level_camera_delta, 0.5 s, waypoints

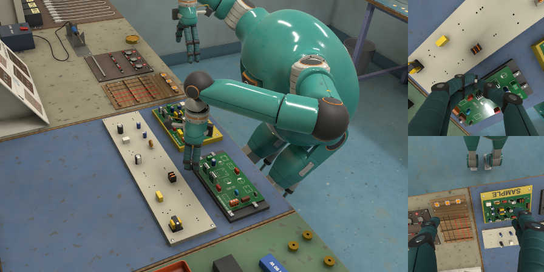R -26 627 1268, 0 100 0, 37 0 -93, 126, tips 0 -75 146, 12 74 147, -12 74 147. L 14 755 849, -1 100 -4, 21 4 98, 2, tips 0 10 146, 12 -9 147, -12 -9 147. Base. Camera 834, 3 61 79, 100 -5 0

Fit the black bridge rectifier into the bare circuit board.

R500500500 L600516481499423500498t500496499i500503499m500503499 B500500500
